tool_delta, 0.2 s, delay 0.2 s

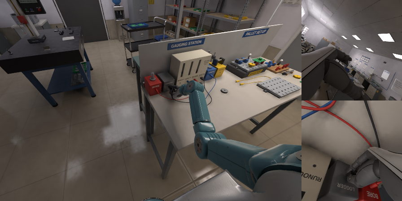R 142 490 621, -35 11 93, -26 95 -20, 0, tips 8 42 122, 17 59 125, 7 45 63. L -417 -90 -162, -49 4 87, 82 37 44, 96, tips 15 12 123, 21 -106 124, 4 -106 125. Base. Head -22 45. Camera 543, 0 70 71, 100 0 0

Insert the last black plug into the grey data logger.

R494498514499498511500t512535480i506463477m500500500 L500500504500500500500 B500500500
